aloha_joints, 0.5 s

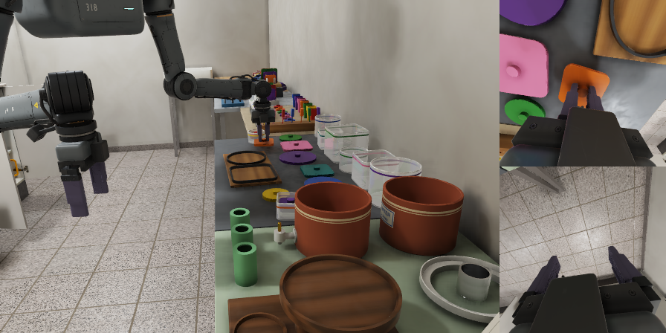R joints -21 15 1 126 46 -111 -64, 290 -350 186, 0 0 -100, 42 -91 0, 94. L joints 1 6 63 81 -31 -86 -93, 251 604 47, 1 0 -100, -87 -49 -1, 20. Torso joints 577. Base. Camera 873 -836 488, -41 85 -34, 91 42 -4
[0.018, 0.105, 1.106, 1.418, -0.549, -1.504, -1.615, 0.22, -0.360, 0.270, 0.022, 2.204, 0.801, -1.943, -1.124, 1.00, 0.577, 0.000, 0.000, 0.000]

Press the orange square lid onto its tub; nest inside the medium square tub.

[0.043, 0.006, 1.058, 1.597, -0.562, -1.629, -1.552, 0.15, -0.360, 0.270, 0.023, 2.204, 0.801, -1.944, -1.124, 1.00, 0.577, 0.000, 0.000, 0.000]
